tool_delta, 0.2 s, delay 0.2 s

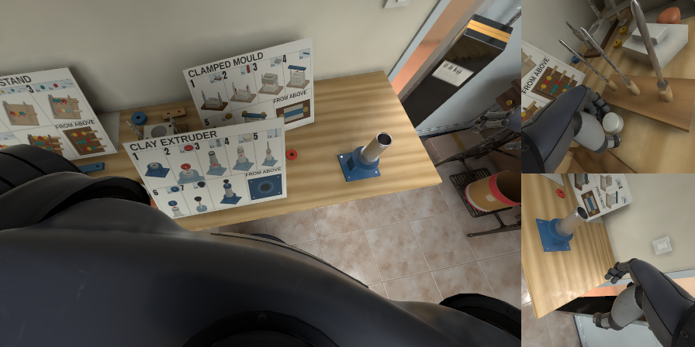R 603 495 303, 22 95 24, -73 -1 68, 65, tips 15 7 124, 23 87 125, 6 87 125, -10 40 66, -21 40 60. L -612 735 183, 0 100 1, -49 1 -87, 28, tips 15 -17 125, 15 -76 126, 6 -43 75, -10 -40 66, -21 -39 59. Base. Head 18 68. Camera 759, 0 93 37, 100 0 0

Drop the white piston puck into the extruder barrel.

R500500500500500500501t500500500i500500500m500500500r500500500l500500500 L500500500500500500489t500491500i500509500m500500500r500500500l499500500 B500500500
